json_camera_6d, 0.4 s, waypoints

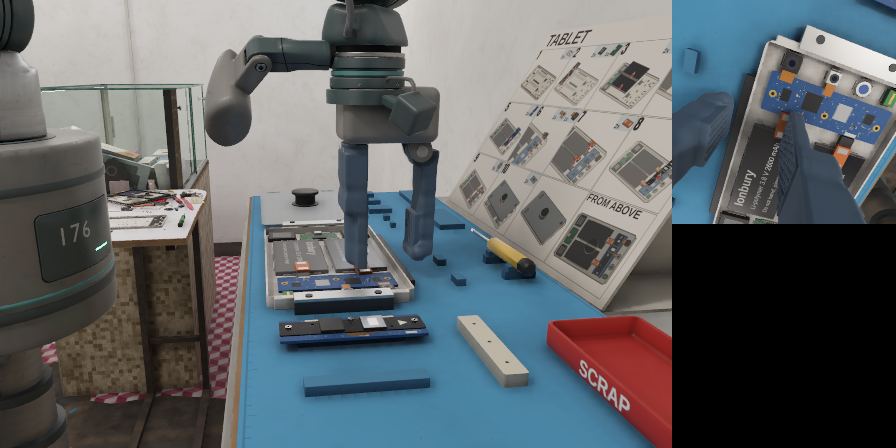R 26 25 510, 0 97 26, -98 4 -17, 40. Base. Camera 203, 0 -97 -26
{"arm": {"position": [0.026, 0.025, 0.510], "rotation": [0.177, 0.257, -0.950, -0.984, 0.044, -0.171], "gripper": 0.040}, "base": [0.000, 0.000, 0.000]}

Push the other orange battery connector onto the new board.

{"arm": {"position": [-0.014, 0.020, 0.510], "rotation": [0.113, 0.257, -0.960, -0.993, 0.044, -0.105], "gripper": 0.040}, "base": [0.000, 0.000, 0.000]}
